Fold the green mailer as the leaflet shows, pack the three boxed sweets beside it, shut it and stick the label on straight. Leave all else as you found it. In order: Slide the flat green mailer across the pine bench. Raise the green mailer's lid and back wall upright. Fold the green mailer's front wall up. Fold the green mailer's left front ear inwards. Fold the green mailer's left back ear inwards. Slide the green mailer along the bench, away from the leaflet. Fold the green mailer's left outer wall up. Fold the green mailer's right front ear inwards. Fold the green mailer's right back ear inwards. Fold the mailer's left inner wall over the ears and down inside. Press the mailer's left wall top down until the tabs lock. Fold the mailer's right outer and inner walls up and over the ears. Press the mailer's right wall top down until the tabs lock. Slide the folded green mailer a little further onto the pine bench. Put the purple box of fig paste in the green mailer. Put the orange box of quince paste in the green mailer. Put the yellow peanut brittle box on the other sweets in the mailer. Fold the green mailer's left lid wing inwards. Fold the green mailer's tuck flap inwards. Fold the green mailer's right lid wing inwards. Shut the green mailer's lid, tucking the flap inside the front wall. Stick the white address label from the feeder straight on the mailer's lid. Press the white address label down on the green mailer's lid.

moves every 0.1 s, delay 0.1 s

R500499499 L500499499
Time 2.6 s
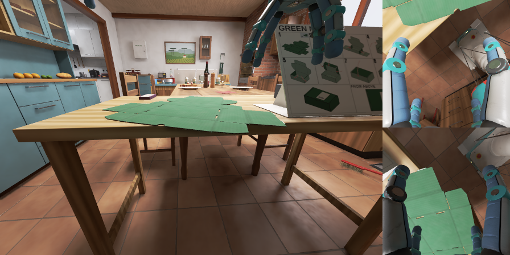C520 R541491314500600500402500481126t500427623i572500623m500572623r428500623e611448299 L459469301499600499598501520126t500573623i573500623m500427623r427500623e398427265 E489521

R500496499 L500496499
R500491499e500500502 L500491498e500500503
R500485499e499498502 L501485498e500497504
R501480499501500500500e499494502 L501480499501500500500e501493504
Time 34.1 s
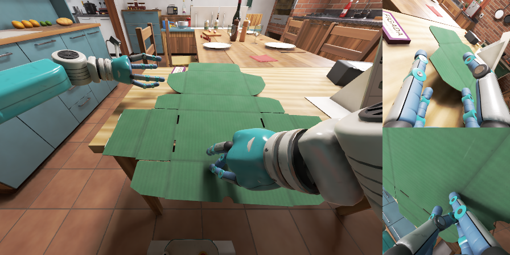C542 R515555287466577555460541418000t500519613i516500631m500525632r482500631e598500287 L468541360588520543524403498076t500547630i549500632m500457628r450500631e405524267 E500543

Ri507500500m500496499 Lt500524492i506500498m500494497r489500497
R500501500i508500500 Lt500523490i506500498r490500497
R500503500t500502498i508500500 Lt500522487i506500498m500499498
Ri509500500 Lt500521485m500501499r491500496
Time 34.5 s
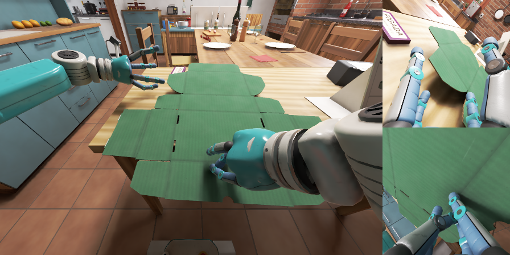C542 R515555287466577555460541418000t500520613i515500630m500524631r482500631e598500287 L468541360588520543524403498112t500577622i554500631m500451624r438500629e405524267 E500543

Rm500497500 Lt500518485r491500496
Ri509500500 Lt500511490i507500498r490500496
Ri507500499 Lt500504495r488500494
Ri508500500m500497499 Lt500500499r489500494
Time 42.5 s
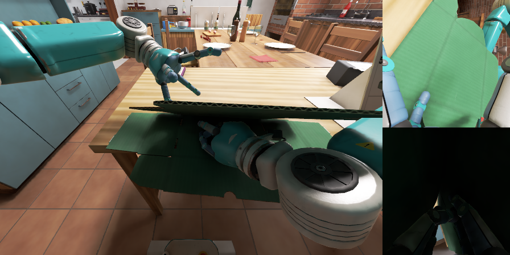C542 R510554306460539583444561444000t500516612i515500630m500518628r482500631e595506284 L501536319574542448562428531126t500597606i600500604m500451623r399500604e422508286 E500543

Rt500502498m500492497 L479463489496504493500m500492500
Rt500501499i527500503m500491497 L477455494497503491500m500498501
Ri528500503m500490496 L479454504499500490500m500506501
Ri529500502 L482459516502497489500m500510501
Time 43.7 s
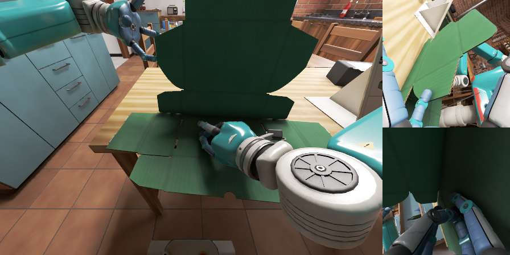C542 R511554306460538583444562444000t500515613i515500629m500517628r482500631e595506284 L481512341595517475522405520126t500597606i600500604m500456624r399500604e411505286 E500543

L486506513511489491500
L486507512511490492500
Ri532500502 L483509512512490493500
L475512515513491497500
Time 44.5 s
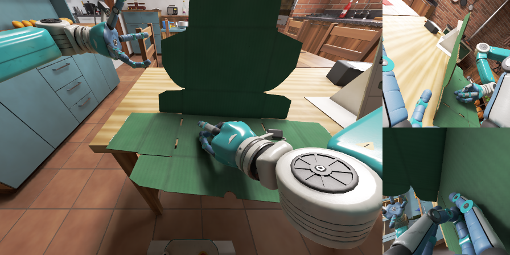C542 R511554306460538583444562444000t500515613i515500629m500517628r482500631e595506284 L466519352600508503509401491126t500597606i600500604m500456624r399500604e405512279 E500543

Ri530500503
Rt500501498i529500503
Rm500490497
Ri528500503 L500500501
hold
Ri529500503
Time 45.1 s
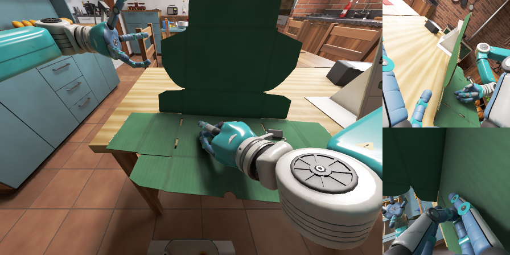C542 R511554306460538583444562445000t500514612i514500630m500517628r482500631e595507284 L466519352600509503509401491126t500597606i600500604m500456624r399500604e405512279 E500543

Ri531500502
hold
Lt500497503i494500506m500503502r506500506
Rt500503499i529500503 Lt500471520i460500524m500520507r540500524
Lt500442526i424500526m500524506r576500527
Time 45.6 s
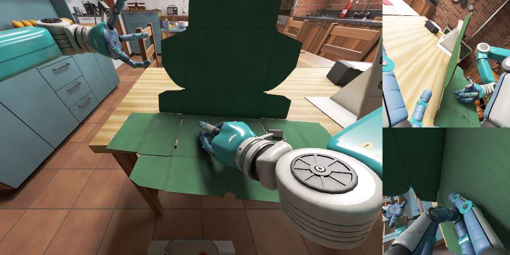C542 R511554306460539583444562445000t500514613i514500629m500516628r482500631e595507284 L466519352600509503509401491126t500596607i600500605m500456624r400500605e405512279 E500543

Rm500490496 Lt500418516i432500520m500521504
Rt500503497i528500504 Lt500410490i453500506r548500506
Ri527500504m500490496 Lt500433479m500505500r522500499
Rt500502497i526500504 Lt500462481i488500499m500505499r514500498
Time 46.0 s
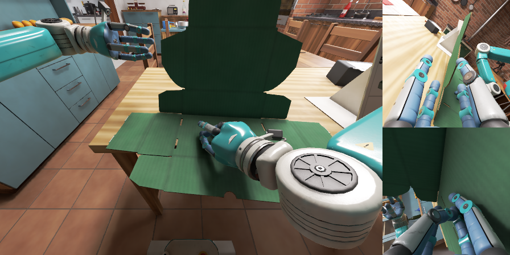C542 R511554306460539583444562445000t500514613i515500629m500517628r482500631e595507284 L466519352600509503509401491024t500515630i532500633m500477631r468500633e405512279 E500543

Rt500503497i525500503 Li492500499
Rt500502498i528500503m500491496 Li494500499m500502500
Rt500503498 Lt500496497m500505499
R502499500t500503497i529500503 L491499488503500497500e487508486
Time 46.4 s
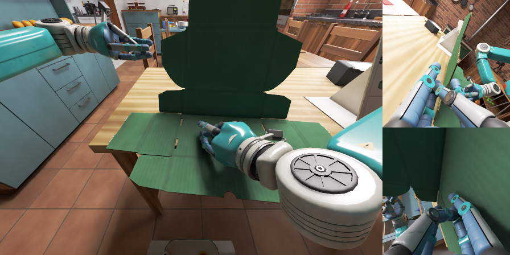C542 R511554306460539583444562445000t500514613i514500629m500516628r482500631e595507284 L466519352600509503509401491000t500482615i520500631m500477631r481500631e405512279 E500543

R502489500t500504497i528500503 L478497471508500492500t500495496m500506499
R502484500495504501500t500502498i527500502m500498500 L472499458512499490500
R503484500490509503500t500502498i520500500m500505501e499493504 L475502453514497491500t500494495
R503486501487511505500t500503498i514500499m500506501e498494504 L480506452515496492500m500503499
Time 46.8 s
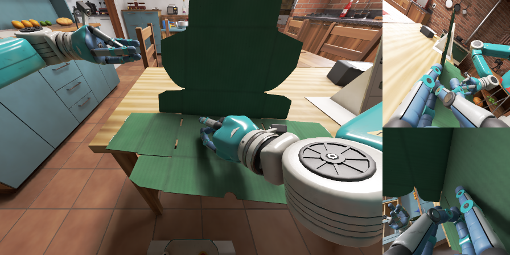C542 R511550306462541583443560444000t500515612i532500633m500518628r482500631e596505285 L459519341600499505500402481000t500482615i518500631m500477632r482500631e398520267 E500543

R502487501487511505500i498500500m500506501 L483510452515496492500t500495495m500503500
R503489501487511505500t500503499i487500500m500502501 L486512451515496493500
R503490501487511506500i485500499m500500501 L489513451516495493500t500495495m500506499
R504491502487511505500t500503500i486500499m500498501 L491515452516494494500t500493494
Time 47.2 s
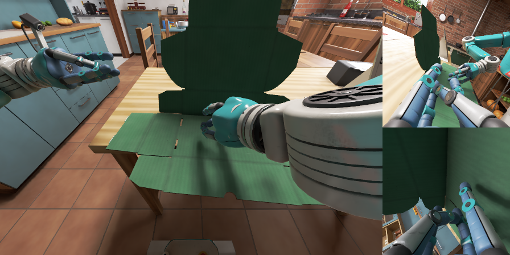C542 R513545307472555579429544444000t500518610i535500633m500524629r482500631e595503286 L451523320599487510492409458000t500482615i518500631m500474632r482500631e393533243 E500543

R504492502487511505500m500497500 L492516453516494495500t500494494
R503493502487511505500 L495517453516494495500t500494494m500505499
R503494502487511505500m500497500 L497519454516494495500m500503499
R503495502488511505500 L500520455516494495500
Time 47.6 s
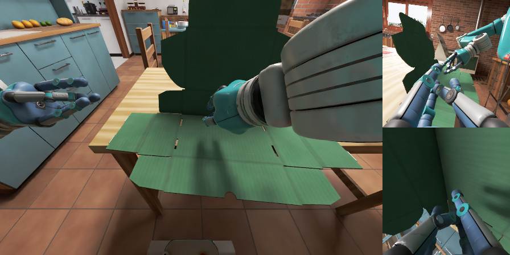C542 R514543308480568570417527451000t500520611i521500632m500524630r482500631e595503286 L448530299596477515491423437000t500482614i518500631m500476632r482500631e397540219 E500543

R504496502488511505500 L503521455516493496500m500502499
R504497503487511506500t500502499 L506523456516492497500t500495495m500501500
R503498503487511506500m500497499 L509524457516493497500t500496496m500502499
R503500503487511505500t500501499 L514526459515493497500t500495495
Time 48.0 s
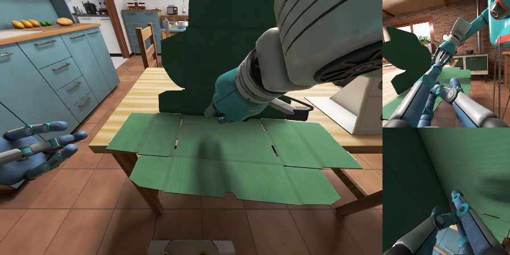C542 R516541309485580559408511462000t500520611i521500632m500525631r482500631e595504286 L449539279593467519496441419000t500480613i518500631m500475631r482500631e407542199 E500543

R503501503487511505500 L519528462515492498500t500497497
R503501502488511505500 L526528467514492500500t500498498m500504499
R503502502488511505500 L532528473512493501500t500497497
R503503503487511505500t500501499 L537528482509494501500t500498498
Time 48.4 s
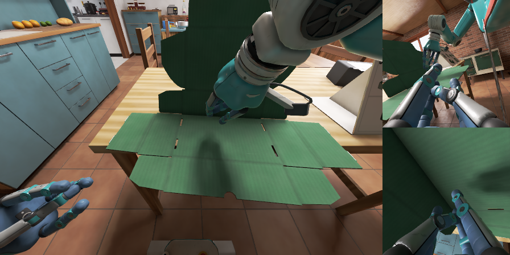C542 R517542310488589545403498477000t500520611i521500632m500524631r482500631e595505285 L457551263589461522505461408000t500479612i518500631m500475631r482500631e420541187 E500543

R503504504487511505500 L541526490506495502500t500497497m500503500
R503505504487511506500 L544523499503496503500t500498498
R503506503487511506500 L546520507501496504500t500497497
R502508503488511505500 L546517513499497505500t500498498
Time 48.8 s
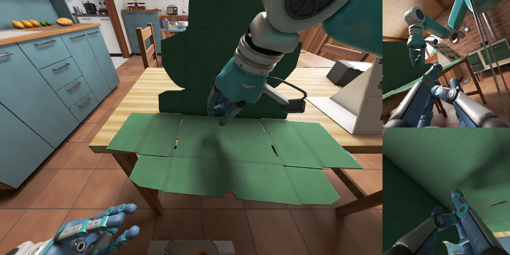C542 R519545311486595528401487496000t500520611i521500632m500524631r482500631e595508283 L475563258588461525514470406000t500479612i518500631m500475631r482500631e432542186 E500543

R501509504488511505500 L545515517496499505500t500497497
R501510503487511505500 L544512521495500505500
R501510503487511505500 L543510524494499505500
R501510502491508504500 L530506518495499504500e508502514
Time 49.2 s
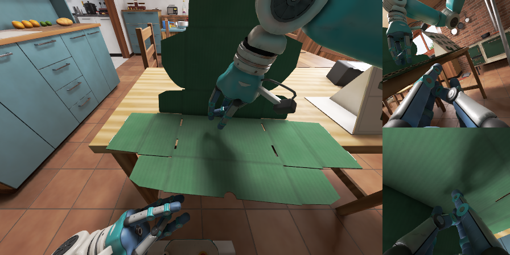C542 R519549312483598512403481516000t500520611i521500632m500524631r482500631e595511281 L496570266590468529518467407000t500480612i518500631m500475631r482500631e442543194 E500543

R501510501 L512501507m500503499
R500509500 L501500500t500498498
R500508499 L500499499t500497497
R500504499 L503494503500500501500
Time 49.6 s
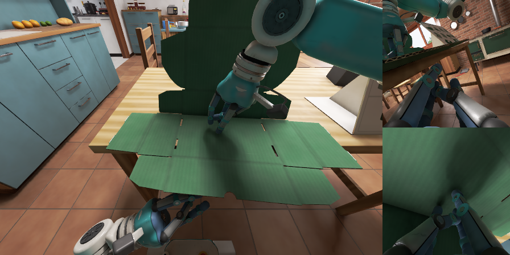C542 R519554313480598505405479524000t500520611i521500632m500524631r482500631e595514279 L503572270591472531520464409000t500479612i518500631m500475631r482500631e444544198 E500543

R500503500i497500499 L508486508499500502500t500498498m500503500e498500497
L507480506498500505500t500497498
Rr501500500 L501476501498500508500
Ri497500499 L498473501498499509500t500497497
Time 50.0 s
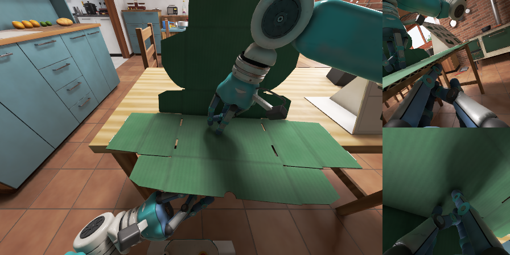C542 R519554313479598505405479524000t500520611i521500631m500524631r482500631e595513279 L506566273592478531522463410000t500479612i517500631m500474631r482500631e442543193 E500543

Ri495500498 L499472505498499509500t500498497
Ri495500498 L499472508498500509500m500503499
L500473509498500508500t500498498i503500500m500504499
Ri496500499 L501473510497500508500t500497497m500503499
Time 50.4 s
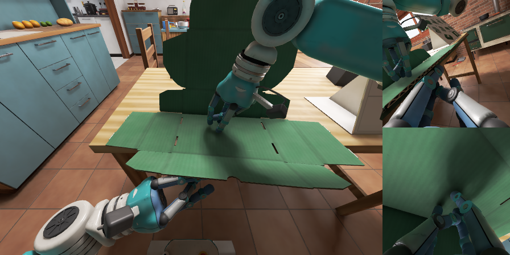C542 R519554313479598505405478524000t500520611i516500630m500524631r482500631e595513280 L505557275594490532527464411000t500480612i514500630m500475631r482500631e440542190 E500543

Rr499500500 L502473510496501508500t500498498i505500501
Rr498500500 L503474512495503509500t500497498m500503500
Ri501500501r499500500 L504476514493504510500t500498498i508500502e498506522
Ri504500502r502500499 L504481518492505511500i508500502m500504500
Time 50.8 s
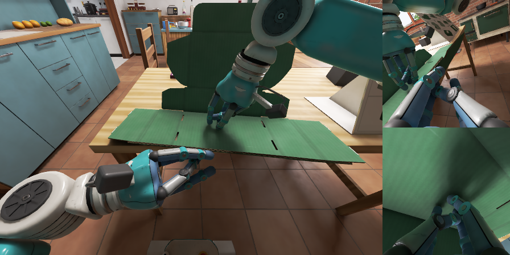C542 R519553313479598506405478524000t500520611i509500627m500524631r480500631e595513280 L505546279595504531530462413000t500479612i513500629m500476631r482500631e436544193 E500543

Ri508500503r504500499 L504487523491505511500i504500501
Ri508500503 L503494526490505512500i501500500
Ri509500503 L503499527490505513500i499500500m500503499
Ri510500503r504500499 L503505526491505514500t500497497m500503499
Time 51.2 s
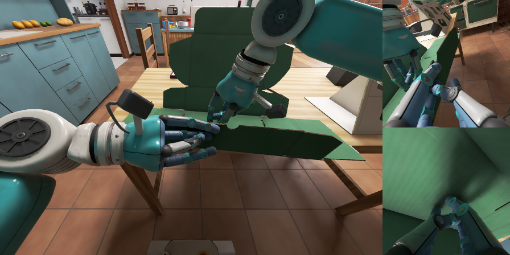C542 R519554313479598507405478524000t500520611i510500628m500524631r478500631e595513280 L507541288594526520530453417000t500481613i519500631m500478631r482500631e435547215 E500543

Ri510500503r505500499 L502509524491505515500i499500500m500504499
Ri504500501r505500499 L500509516493503511500t500498497m500504499
L499505508497501505500t500497497m500500499
Rm500497500r506500499 Lt500498497m500500499
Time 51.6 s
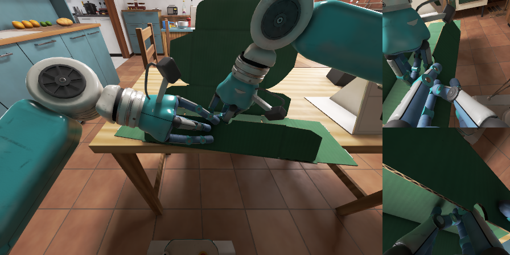C542 R519554313479598506405479524000t500520611i517500630m500524631r480500631e595514279 L508544296590543511534450420000t500481613i518500631m500479630r482500631e435546227 E500543

Lt500497497
Rr507500498 Lt500498498m500501499
hold
Rr507500498 Lm500502500
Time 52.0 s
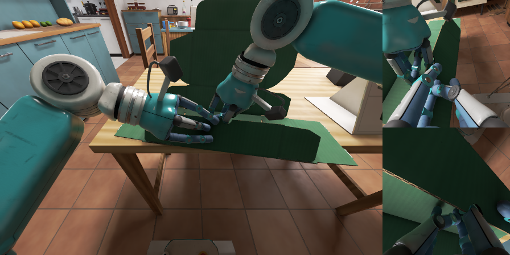C542 R519554313479598506405479524000t500520611i518500630m500525631r480500631e595514279 L508544296589544510534450420000t500481612i518500631m500479629r482500631e435546228 E500543

R500503498r501500500 Lt500498497
Rr497500501 Lt500499498
Ri502500501 Lt500498497
Rr496500501 Lt500498498m500503499
Ri503500501r496500501
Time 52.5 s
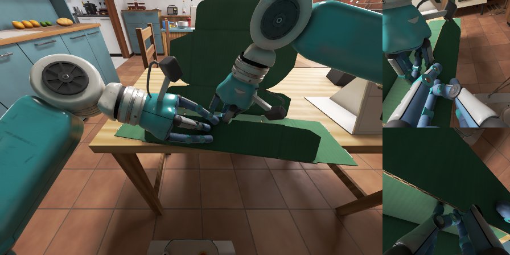C542 R519555313479598505405479524000t500520611i515500630m500525631r485500630e594514279 L507544296589544511534450420000t500482612i518500631m500480630r482500631e435546228 E500543

Ri504500501m500497499r496500501 Lm500503499
Ri504500501r495500501 Lm500504499
Lt500498498m500505498
Rr494500501 Lt500497497m500507498
Ri505500501 Lt500498498m500508498
Ri508500501 Lm500509498
Ri506500501r496500501 Lt500498497m500510497
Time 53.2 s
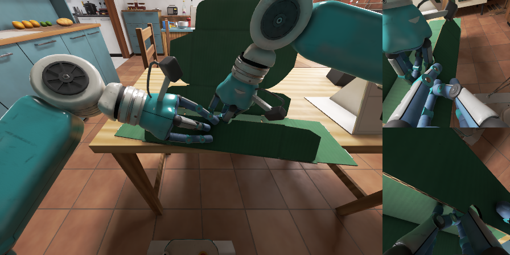C542 R519555313479598505405479524000t500520611i515500630m500524631r484500630e594514279 L507544296589544511534450420000t500483612i518500631m500481629r482500631e435546228 E500543

Ri507500501m500497500 Lt500498497m500511496
Lm500512496
hold
Ri508500502 Lt500499499m500513496
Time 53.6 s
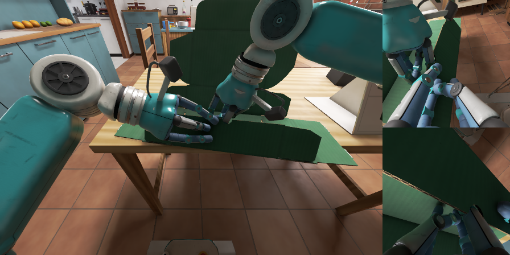C542 R519555313479598505405479524000t500520611i516500630m500525631r484500630e594514279 L507544296589544511534450420000t500484613i518500631m500482629r482500631e435546228 E500543

Lt500498497m500511497
Rr495500502 Lt500497497m500512496
Ri507500502 L497497493501500500500t500498497
Ri508500502m500497499r493500502 L494491482503498500500m500512496
Ri508500502 L490491475506497500500
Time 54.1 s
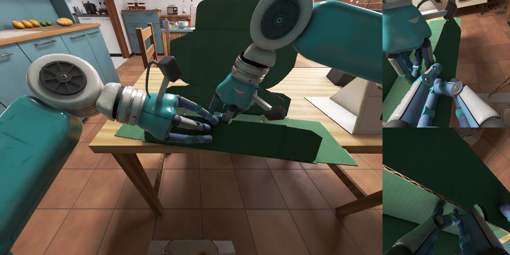C542 R519554313479598506405479524000t500520611i516500630m500525631r485500630e594514279 L507543295589544511534450420000t500485613i518500631m500483629r482500631e435546227 E500543

Ri507500501r492500501 L487494474508496499500
Ri505500501 L484502476507496498500t500499499m500505499e491500457
Ri506500501r492500501 L482509479506496498500t500496496m500497501
R501497499i509500502r494500501 L481514483506497498500t500497497m500496501
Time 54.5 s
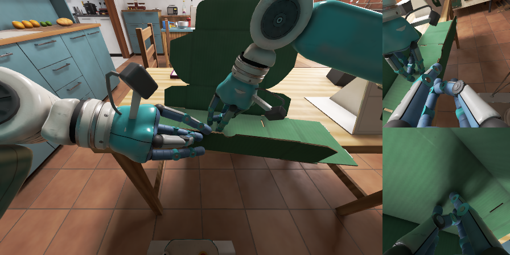C542 R519554313479598506405479524000t500520611i516500630m500524631r482500631e594514279 L501541285589541521539458418000t500486613i518500631m500483629r482500631e432547211 E500543

R501490499i510500502r493500501 L481517485505497498500t500497497m500497500
R510486495i505500501m500497500r495500501 L486512489503498499500t500497498
R523487489i498500499r499500500 L494504495t500497498
R530493486i493500499r501500500 Lm500498501
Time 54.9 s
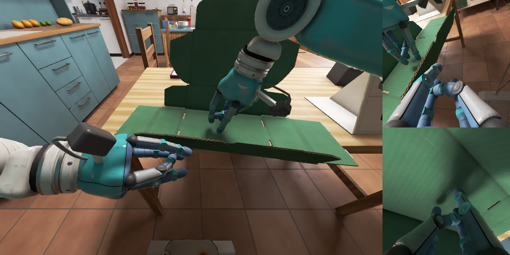C542 R521551312480598505405479524000t500520611i525500632m500525631r478500632e596512279 L494548278588537528542463417000t500483610i518500631m500479630r482500631e426545197 E500543

R531500486
R521502490r503500499 Lt500498498
R508500495i499500500r504500499 Lt500498499
Ri502500500m500497499
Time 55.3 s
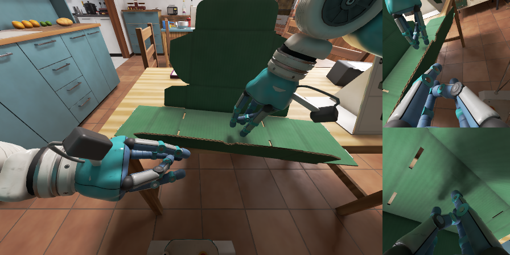C542 R533551307480598505405479524000t500520611i519500631m500525631r480500631e608512273 L494548278588537528542463417000t500482610i518500631m500475631r482500631e425545196 E500543

R500499500i502500500 Lt500498499m500503500
hold
Ri502500500
Lm500502500
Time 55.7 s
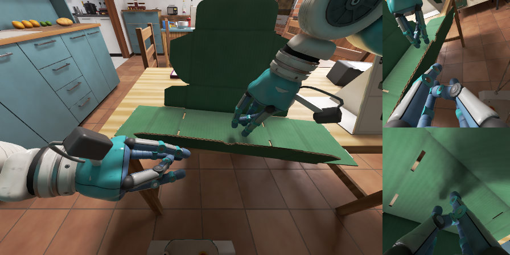C542 R533551306480598505405479524000t500520611i516500631m500524631r482500631e608512273 L494548278588537528542463417000t500481610i518500631m500475632r482500631e426545196 E500543

R500500500i503500501 L500499499
Lm500503500
hold
R500499500i504500501 Lm500502500
Ri502500500 Lm500505499
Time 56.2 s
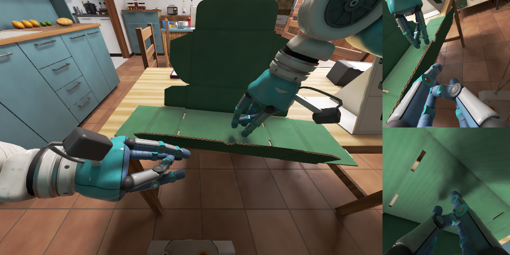C542 R533551307480598505405479524000t500520611i518500631m500524631r482500631e608512273 L494548278588537528542463417000t500481610i518500631m500473632r482500631e426545196 E500543

R499499500
R498499500i501500500 B500500497
R498499499i502500500 L501499500m500502500 B501500493
R497498498500499500500m500497500 L503499500501501500500m500500499 B502500488
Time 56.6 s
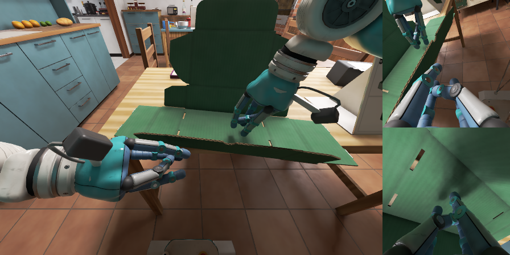C542 R533551307480598505405479524000t500520611i516500631m500524631r482500631e608512273 L494548278588537528542463417000t500481610i518500631m500475632r482500631e426545196 E500543

R496498498 L505498500501502500500 B503500484
R495498497500498500500i503500501 L505498499500502500500 B503499481
R494499498500498500500 L505499499500502500500 B503499479
R492499499500497500500 L504499500t500498498m500502499 B504498479
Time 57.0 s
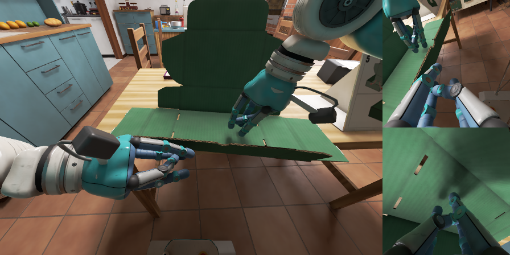C542 R531551306480598505405479522000t500520611i517500631m500525631r482500631e606512274 L496548278589537525539464415000t500482611i518500631m500472632r482500631e426545198 E500543

R490499500500497500500i504500501 L503499500t500499498 B504497479
R489500500500496500500 Lm500501499 B504497479
R488499499500496500500i502500500 L501499499t500499498m500501499 B503496481
R488498500500496500500i501500500m500497499 Lm500500499 B503495484
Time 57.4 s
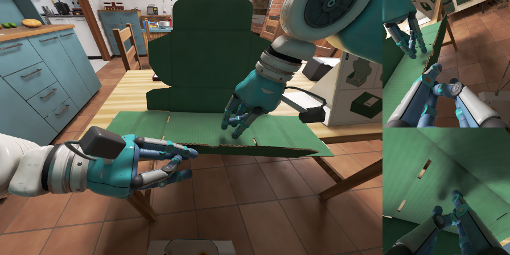C542 R526551306479598504404479517000t500520611i520500631m500525631r482500631e603512276 L497548278589537525539464415000t500483611i518500631m500473632r482500631e427545198 E500543

R489498500500496500500 Lm500500499 B503495485
R491499499500497500500i502500500 L499499499500499500500t500499498m500500499 B502494489
R492499499501497500500i502500500 Lm500499499 B502494491
R494498499i502500500 L498498498500499500500m500499499 B501493494
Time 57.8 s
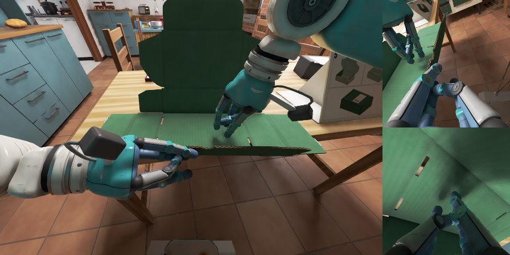C542 R522551306479598503403479511000t500520611i516500630m500524631r482500631e598512278 L497548278589537526540464416000t500484611i518500631m500474632r482500631e427545198 E500543

R496499501500499500500 L498499499500498500500t500499499m500499499
R496499500500499500500i503500501 L497499499m500499499
R497499500500499500500m500497500 L498499499500499500500t500498498m500499499
Ri504500501 L499499500t500501500m500498499
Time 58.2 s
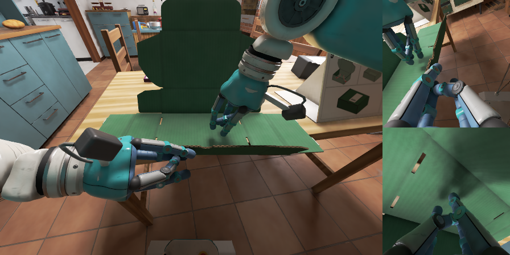C542 R520551306479598502403479510000t500520611i515500630m500524631r482500631e597512279 L496548278589537528541464416000t500484611i518500631m500474632r482500631e427545197 E500543

Ri504500501 Lt500499499m500498499
Lm500498499
Ri503500500 Lt500499499m500498499
Lt500499499m500498499
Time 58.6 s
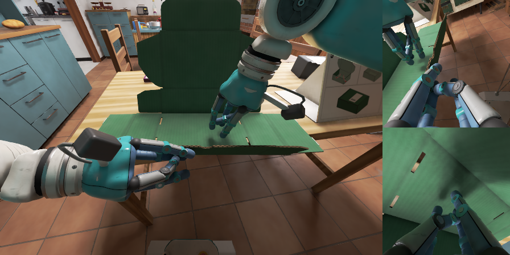C542 R520551306479598502403479510000t500520611i519500631m500525631r482500631e597512279 L496548278589537528542464417000t500484611i518500631m500474632r482500631e427545197 E500543

Lt500501500m500498499
Ri502500500m500495499 Lt500498499m500498499
R501501505500502500500i501500500m500496499 L494502496t500498498m500498499 B500500500
R502506516500505500500i503500500 L481508487499501499500m500497499
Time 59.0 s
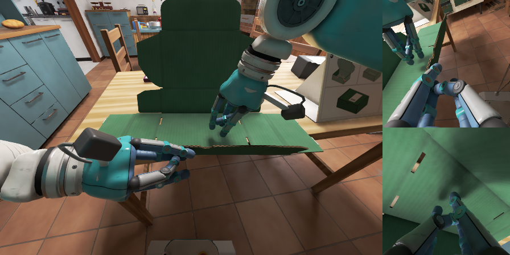C542 R520551307479598502403479510000t500520611i516500630m500525631r482500631e597512279 L495548278589537528541464417000t500485611i518500631m500474632r482500631e427545197 E500543

R502508518500505500500m500496499 L469511483497501500500t500499499m500497499
R501509510500503500500i504500501m500495499 L463511488495499503500m500497499
R501507503t500501499m500498499 L461507495493497505500m500497499
L461502502492496507500m500497499
